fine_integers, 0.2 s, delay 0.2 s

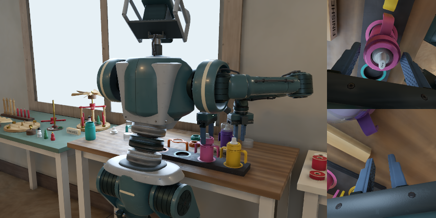R 419 -200 90, 0 1 -100, 71 -70 -1, 24. L 258 -108 115, 1 -1 -100, -100 0 -1, 70. Base. Camera -850 -575 483, 83 52 -19, 53 -85 0
41917,-20000,8983,-28905,-12121,-30,2378,25844,-10796,11500,22167,-22251,200,7011,0,0,0

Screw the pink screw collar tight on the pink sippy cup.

41930,-20004,8991,-28907,-12119,-35,2377,25830,-10801,12601,22150,-22244,199,7008,-1,8,0
